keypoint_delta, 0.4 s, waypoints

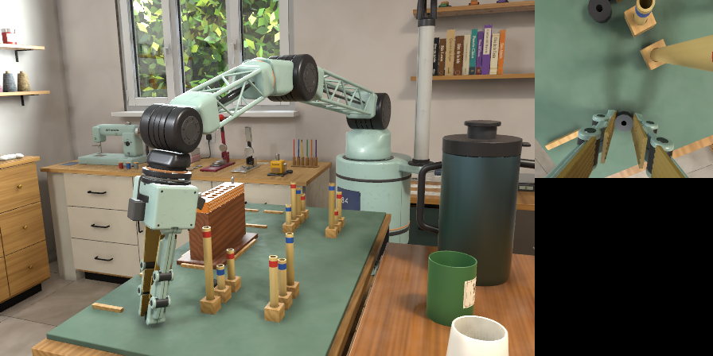R -227 412 811, -15 98 -10, 57 0 -82, 28. Base. Camera 453, -1 20 98, 100 3 0

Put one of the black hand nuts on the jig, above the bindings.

R500495500506499491494499509 B500500500
